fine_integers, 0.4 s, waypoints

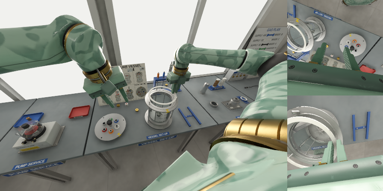R 390 -440 1057, 0 -1 -100, -32 -95 1, 10. L 387 -110 1158, 0 -24 -97, 26 94 -23, 45. Base. Head -34 42. Camera 126 -47 1412, 62 -41 -67, -55 -83 0
39003,-44049,105697,30920,-5024,29,970,38687,-10971,115824,3990,30628,-3743,4467,0,0,0,-5879,7273

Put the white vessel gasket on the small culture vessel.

39101,-44054,105336,30967,-4937,93,0,38665,-11009,115825,3991,30624,-3754,4467,3,-1,0,-5879,7273
